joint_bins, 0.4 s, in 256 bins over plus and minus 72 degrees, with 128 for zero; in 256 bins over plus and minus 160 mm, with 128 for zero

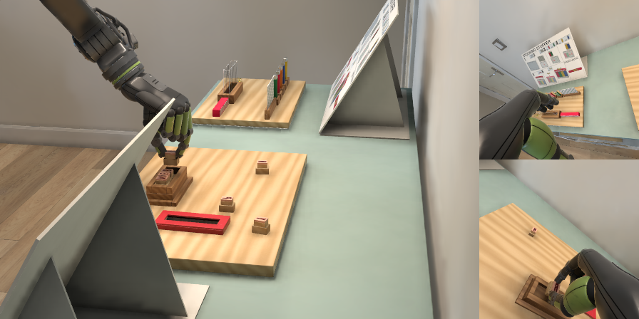R joints -7 122 -17 141 43 -55 112, 353 -391 90, 4 -3 -100, 84 -54 5, 5, tips 15 33 124, 16 61 125, 7 45 63, -10 42 57, -22 42 51. L joints 119 13 -82 101 83 -97 87, 425 -37 312, 0 0 -100, -100 0 0, 96, tips 15 12 123, 21 -106 124, 4 -106 125, -13 -107 122, -28 -104 102. Torso joints 349. Base. Camera 1 -1629 530, 34 88 -34, 93 -36 0

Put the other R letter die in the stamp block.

126 126 129 129 127 124 131 0 128 128 128 128 128 128 128 128 128 128 128 128 128 128 128 128 128 128 128 128 128 128 255 128 128 128 128 128 128 128 128 128 128 128 128 128 128 128 128 128 128 128
